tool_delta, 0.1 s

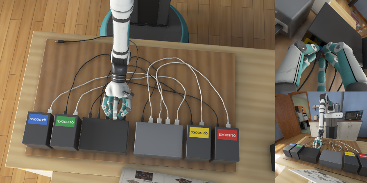R -88 1339 338, -10 58 -81, -93 23 28, 24, tips 0 -21 145, 18 -6 145, 11 15 145, -10 18 146, -19 -8 145. Base. Camera 1412, 0 95 31, 100 0 0

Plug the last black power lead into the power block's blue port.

R502499498503504501514t500496501i507498501m505507502r494506501l490500502 B500500500
